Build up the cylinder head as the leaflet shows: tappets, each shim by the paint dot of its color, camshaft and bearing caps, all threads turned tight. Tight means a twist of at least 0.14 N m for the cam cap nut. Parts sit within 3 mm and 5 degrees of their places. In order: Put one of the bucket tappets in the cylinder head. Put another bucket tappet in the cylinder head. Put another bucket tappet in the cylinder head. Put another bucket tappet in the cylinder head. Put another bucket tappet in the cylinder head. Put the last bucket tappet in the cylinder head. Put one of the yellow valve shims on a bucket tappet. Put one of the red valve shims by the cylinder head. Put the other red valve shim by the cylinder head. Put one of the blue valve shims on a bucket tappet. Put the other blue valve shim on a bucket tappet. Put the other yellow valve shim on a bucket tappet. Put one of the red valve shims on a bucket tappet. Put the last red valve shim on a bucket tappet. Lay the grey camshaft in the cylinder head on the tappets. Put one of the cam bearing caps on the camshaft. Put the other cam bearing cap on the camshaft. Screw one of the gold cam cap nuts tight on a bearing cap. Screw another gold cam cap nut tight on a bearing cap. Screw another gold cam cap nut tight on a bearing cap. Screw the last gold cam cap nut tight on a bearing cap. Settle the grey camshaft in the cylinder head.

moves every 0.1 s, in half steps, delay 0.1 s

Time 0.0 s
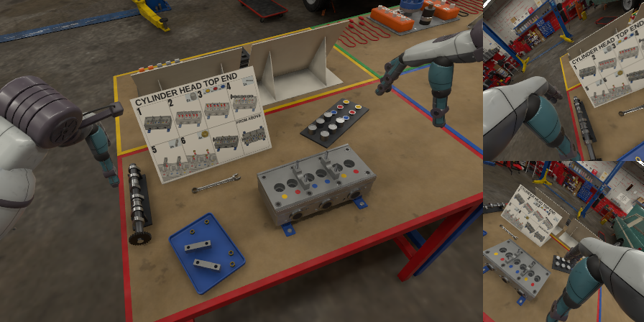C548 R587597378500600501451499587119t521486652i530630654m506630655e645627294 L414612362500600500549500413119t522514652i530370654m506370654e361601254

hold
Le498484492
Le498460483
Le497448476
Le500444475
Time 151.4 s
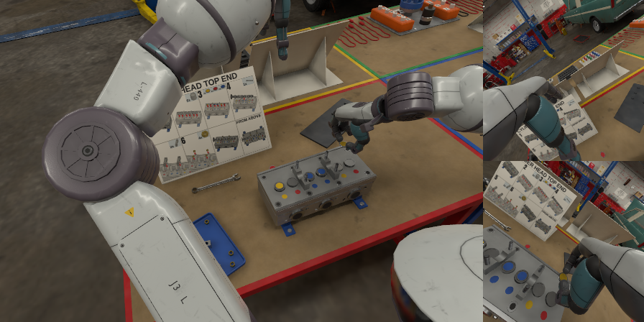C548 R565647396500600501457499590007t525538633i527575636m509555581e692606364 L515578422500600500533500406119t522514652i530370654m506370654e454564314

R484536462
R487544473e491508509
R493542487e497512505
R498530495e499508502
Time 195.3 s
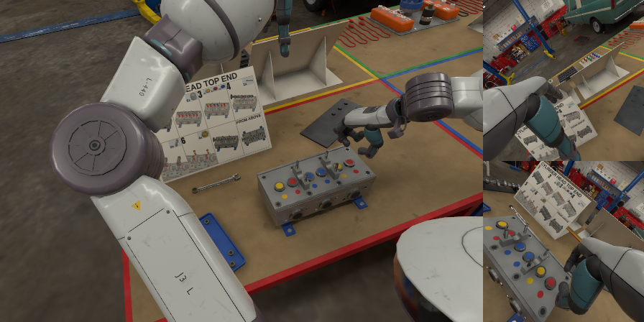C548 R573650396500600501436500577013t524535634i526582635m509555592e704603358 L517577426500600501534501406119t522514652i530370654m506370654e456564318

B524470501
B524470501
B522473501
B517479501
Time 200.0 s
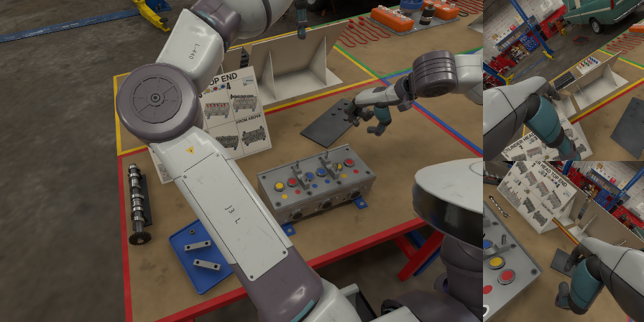C548 R584650417500600500434500575013t524535634i526582635m509555592e716603380 L528577446500600500533500406084t522513652i522373653m508445593e467565338

R480492507500470500500 L451506478499508497500t500491501i500515501
R480492507500470500500 L436526470497512496500t500490500i500512500
R480492507500470500500 L432536470498512495500t499490500i499511500e433536459
R482492508499470502500 L437536473498512495500t499489500i499511500e437534457
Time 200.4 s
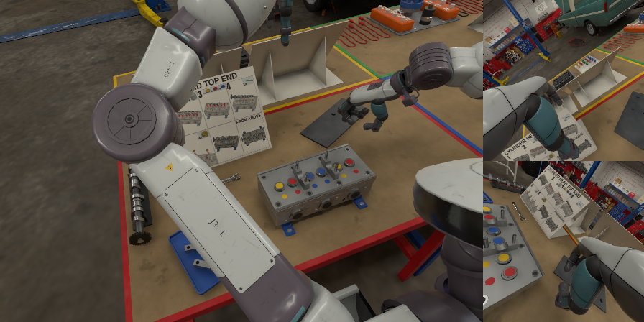C548 R581648418501600501420500560013t524535634i526582635m509555592e715603381 L518580441502600500527499404065t522503653i522389654m508445593e459569333

R482492508499470502500 L448532474497512496500t500489500i500506500
R485494508499472502500 L455528478499510497500t500488500i500506500
R491496504499484502500 L449536477497512496500t500489500
R496498503500494500500 L437540473497514496500t501494500i501510500m500500498e449542456
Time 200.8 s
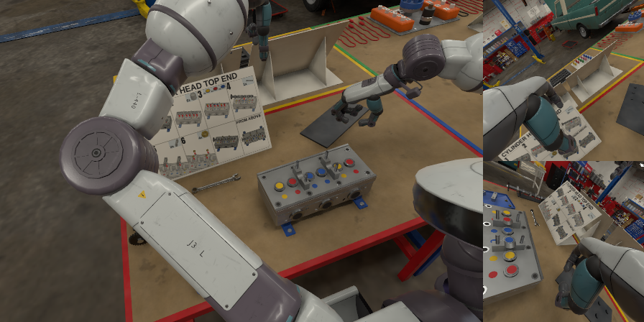C548 R577647420500600500409500542013t524535634i526582635m509555592e712604384 L506587436504600499519498402047t521489653i521399654m508445593e447576325

R498500499e498494499 L426546465498516495500t500501500i500501500m500500499e444544447
L417550460497516494500t500499500
L415554459497516494500t499498500m500500501
L415556463497518494500t500497500
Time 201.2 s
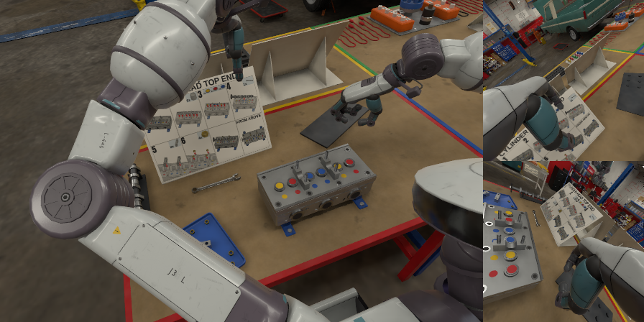C548 R577647420500600501409500540013t524535634i526582635m509555592e712603384 L490598428507600497507496400042t521486653i521401654m508445592e435586314

L417554464496518495500e457550441
L418554463496518495500e463542442
L417554460496518495500e467544443
L414554461496518495500e471546448
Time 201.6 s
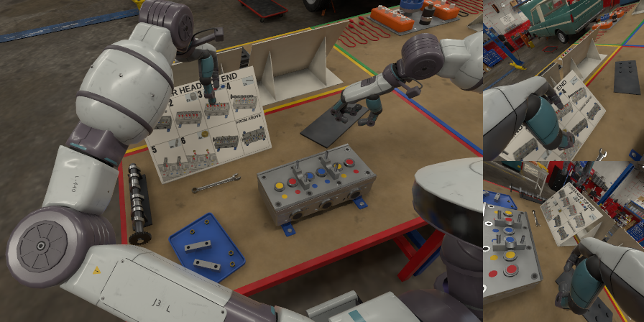C548 R577647420500600500409500540013t524535634i526582635m509555592e712603384 L472610419510599493492494400040t522484653i521401654m508445593e425598301

L415554463496518495500e476540451
L417554464496516495500
L418554463494516494500
L417554460494518494500
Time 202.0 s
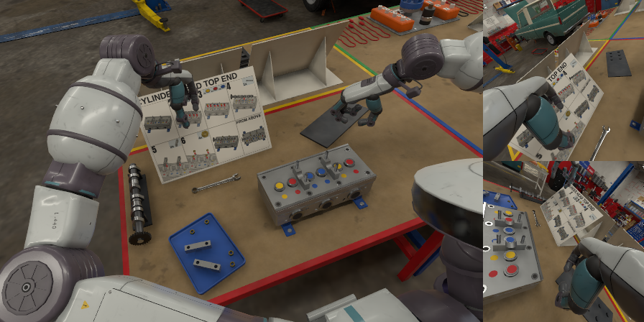C548 R577647420500600500409500540013t524535634i526582635m509555592e712603384 L454622411512599489479492403040t522484653i521401654m508445593e420607290

L416554462495518497500e489526462
L418554463495518497500e491522470
L420552464495518497500e493524476
L421552464495516497500e494520481
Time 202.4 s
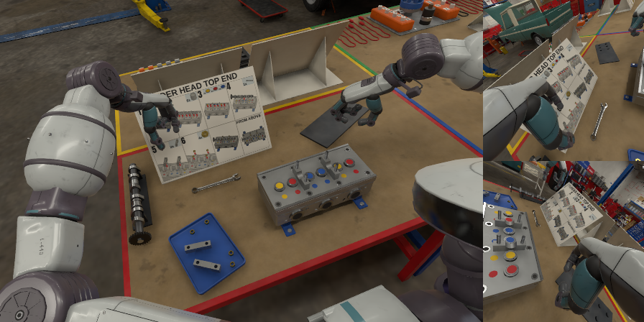C548 R577647420500600501409500540013t524535634i526582635m509555592e712603384 L436633402513598484465490407040t522484653i521401654m508445593e417614282

L430546469495514497500
L442538473496512498500
L451534478496510500500
L454530480496510500500
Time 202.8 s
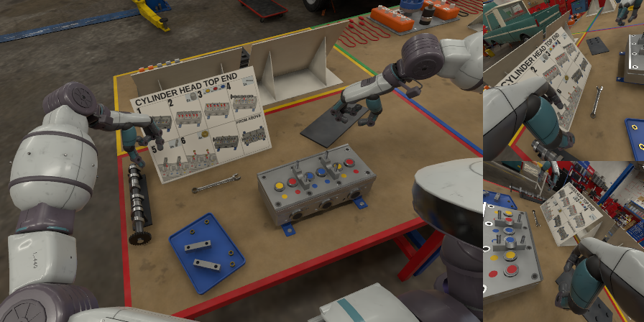C548 R577647420500600501409500540013t524535634i526582635m509555592e712603384 L420644395514597480455488411040t522484653i521401654m508445593e416619278

L447536476496512500500
L438544471496514498500e499510502
R500500500 L436552470496514498500e499506502
L444554474496514500500
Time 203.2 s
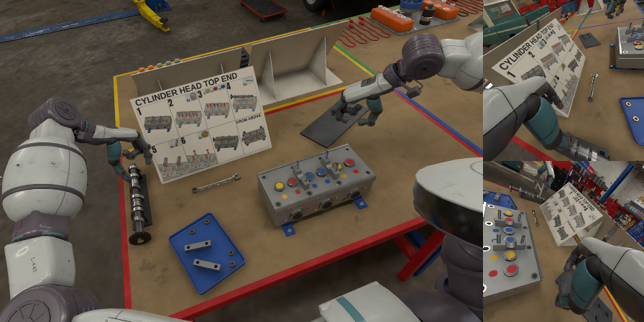C548 R577647420500600501409500540013t524535634i526582635m509555592e712603384 L407653388513596476446487417040t522484653i521401654m508445593e416621278

L460550481496510500500
L480542491
L492526498
L498508499
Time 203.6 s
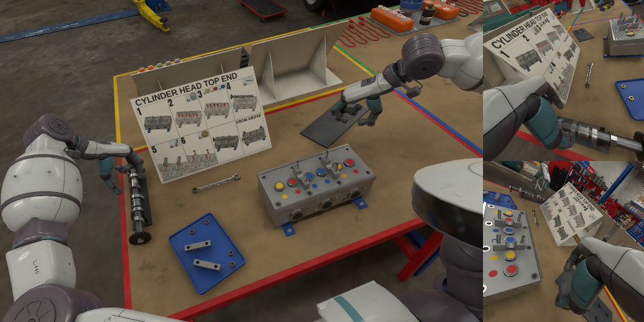C548 R577647420500600500409500541013t524535634i526582635m509555592e712603384 L401662386512596474442486420040t522484653i521401654m508445593e416624279

hold
hold
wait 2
R498500499 L498500499
hold
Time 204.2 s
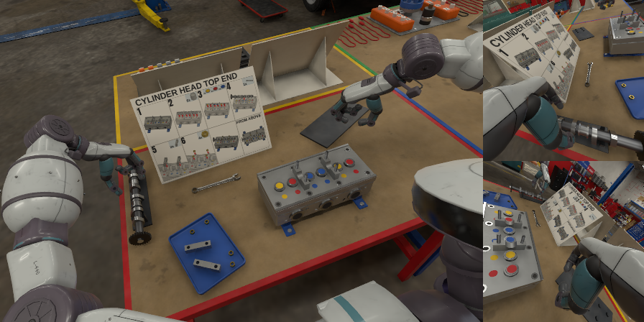C548 R577647420500600500409500540013t524535634i526582635m509555592e712603384 L401662386512596474442485420040t522484653i521401654m508445593e416624278

L498500499
hold
hold
hold
L501514503
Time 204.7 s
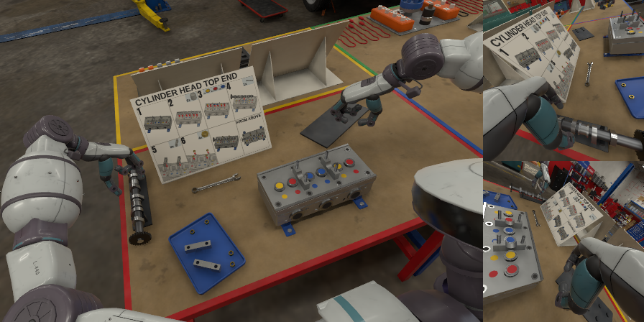C548 R577647420500600500409500540013t524535634i526582635m509555592e712603384 L401662386512596474443485420040t522484653i521401654m508445593e416624278

L502526505
L501532507500502500500
L499528506
L500516504
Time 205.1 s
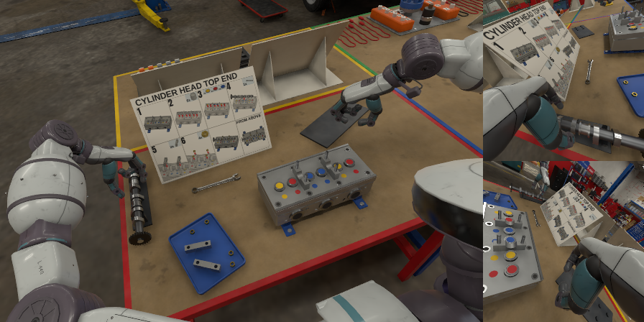C548 R577647420500600500409500540013t524535634i526582635m509555592e712603384 L401668387512596474442485420040t522484653i521401654m508445593e416626279

hold
R501500498
hold
L500498500
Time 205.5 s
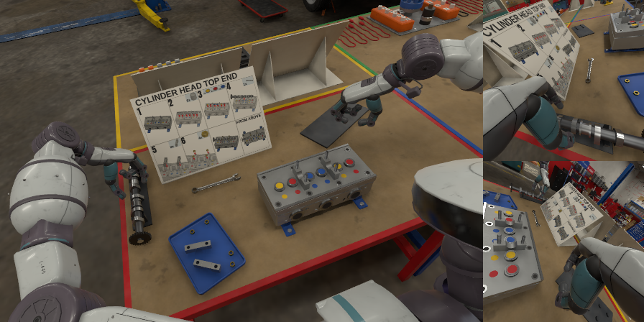C548 R577647419500600501409500540013t524535634i526582635m509555592e712603384 L401669387512596474442485420040t522484653i521401654m508445593e416626280

L498488499
L498476499500498500500
R500500500 L498472499
L500474500
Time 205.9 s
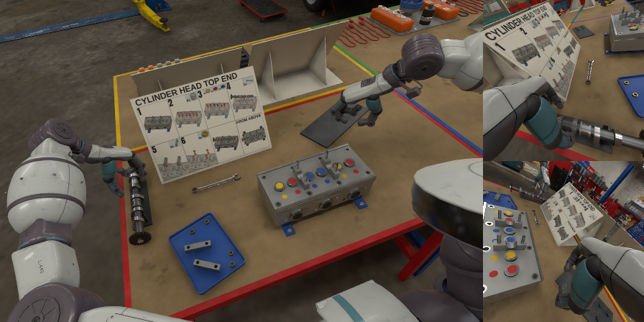C548 R577647420500600500409500540013t524535634i526582635m509555592e712603384 L401665387512596474442485420040t522484653i521401654m508445593e416626279

L499484502
hold
hold
hold
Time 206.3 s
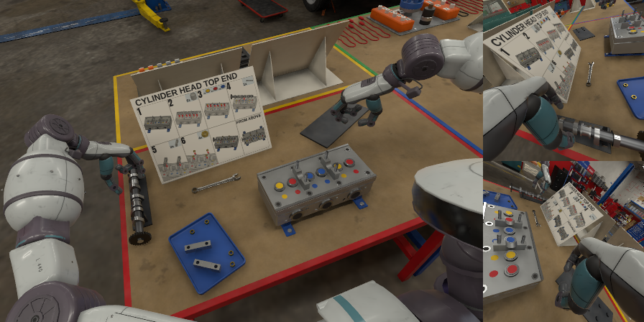C548 R577647420500600500409500540013t524535634i526582635m509555592e712603384 L401663387512596474443485419040t522484653i521401654m508445593e416625280

L498480499500498500500e500486500
L496464498500496500500
L498470499
hold
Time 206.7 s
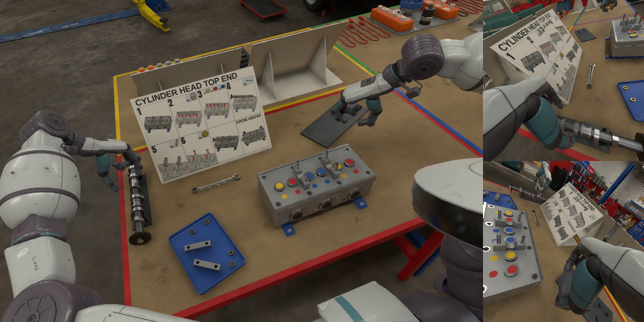C548 R577647419500600500409500540013t524535634i526582635m509555592e712603384 L400657387512596474444485418040t522484653i521401654m508445593e416622280

hold
hold
L500524500
L501546498
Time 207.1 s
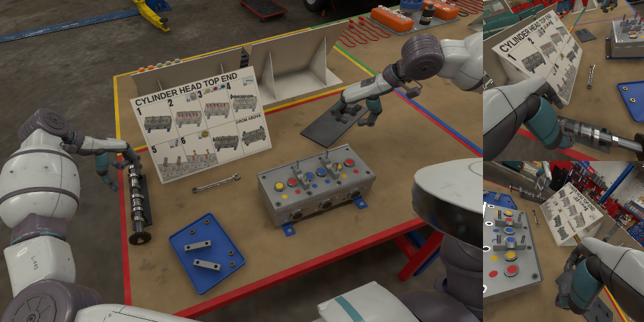C548 R577647420500600500409500540013t524535634i526582635m509555592e712603384 L400659387512596474444485418040t522484653i521401654m508445593e416623280

L500554500500502500500
L500546500
L502528501
hold
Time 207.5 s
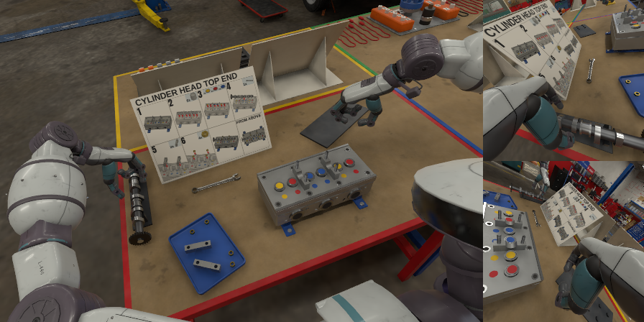C548 R577647420500600500409500540013t524535634i526582635m509555592e712603384 L401669387512596474443485419040t522484653i521401654m508445593e416627279

hold
hold
Le499494502
Le500480496
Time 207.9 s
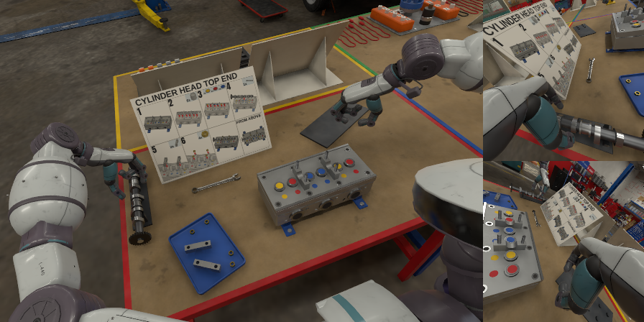C548 R577647420500600500409500540013t524535634i526582635m509555592e712603384 L401669387512596474443485419040t522484653i521401654m508445593e416626279

Le500472496
Le500468496
L500500500e501466498
Le500468500
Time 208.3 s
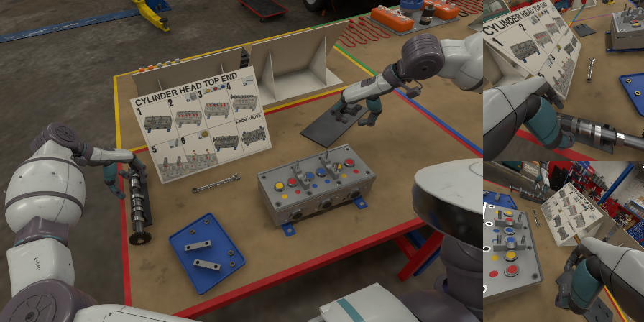C548 R577647419500600500409500540013t524535634i526582635m509555592e712603384 L401669387512596474443485419040t522484653i521401654m508445593e416621279

Re500500500 Le503466499
Le504466502
Le504464500
Le504464505
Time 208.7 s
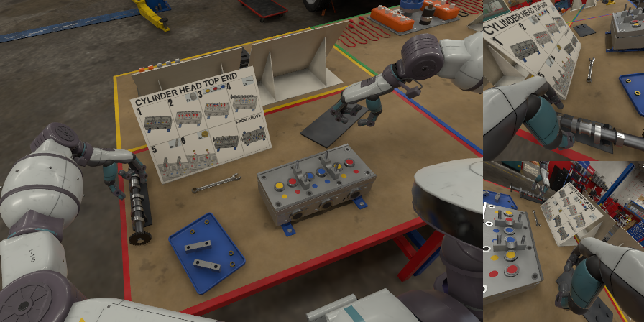C548 R577647420500600500409500540013t524535634i526582635m509555592e712603384 L400669387512596474443485419040t522484653i521401654m508445593e417614279

Le506464501
L500500500e506466501
Le507466504
L500502500e509462509
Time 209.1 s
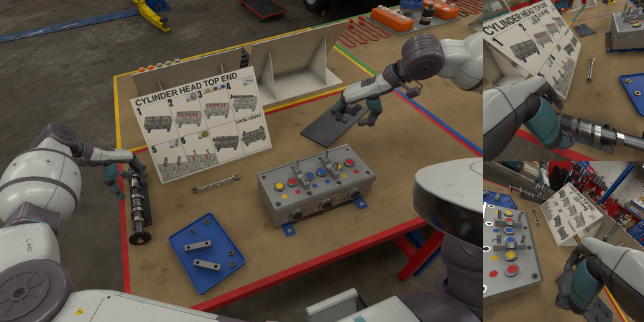C548 R577647420500600500409500540013t524535634i526582635m509555592e712603384 L401669387512596474443485419040t522484653i521401654m508445593e418604280

Le509464509
Le510462510
Le511462513
Le512462516
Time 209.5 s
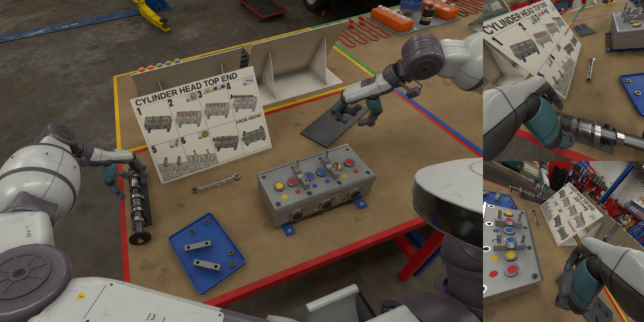C548 R577647420500600500409500540013t524535634i526582635m509555592e712603384 L401669387512596474443485419040t522484653i521401654m508445593e420598281

Le511468513
hold
hold
hold
